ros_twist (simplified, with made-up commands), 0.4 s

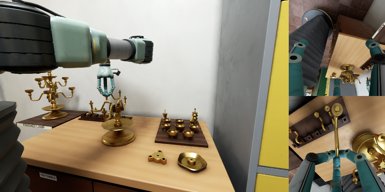R 493 -424 1080, -3 3 -100, -99 12 3, 3, tips 0 -10 145, 9 6 145, -7 4 145. L 429 73 1153, -14 -28 -95, 99 4 -15, 142, tips 0 82 147, 71 -41 147, -71 -41 147. Base. Camera -272 -296 1198, 89 -42 -18, -43 -90 -2

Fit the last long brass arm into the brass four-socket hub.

right_twist: {linear: {x: -0.224, y: -0.039, z: 0.078}, angular: {x: 0.01, y: 0.00, z: -1.14}}
right_gripper: {position: 0.014}
right_thumb: {thumb_x: 0.000, thumb_y: 0.000, thumb_z: 0.000}
right_index: {index_x: 0.000, index_y: 0.000, index_z: 0.000}
right_middle: {middle_x: 0.000, middle_y: 0.000, middle_z: 0.000}
left_twist: {linear: {x: 0.000, y: 0.000, z: 0.000}, angular: {x: 0.00, y: 0.00, z: 0.00}}
left_gripper: {position: 0.142}
left_thumb: {thumb_x: 0.000, thumb_y: 0.000, thumb_z: 0.000}
left_index: {index_x: 0.000, index_y: 0.000, index_z: 0.000}
left_middle: {middle_x: 0.000, middle_y: 0.000, middle_z: 0.000}
cmd_vel: {linear: {x: 0.000, y: 0.000}, angular: {z: 0.000}}
